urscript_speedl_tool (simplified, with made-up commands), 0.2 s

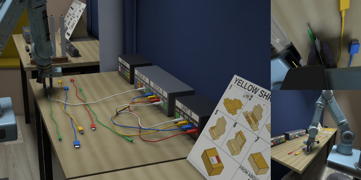R -421 589 1806, -4 97 25, 98 0 18, 19. Base. Camera 608, 0 32 95, 100 0 0

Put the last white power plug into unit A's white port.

speedl(in_tool([0.001, 0.032, 0.001, 0.00, 0.00, 0.00]), a=5)
rq_move(200)
set_base([0.000, 0.000, 0.00])
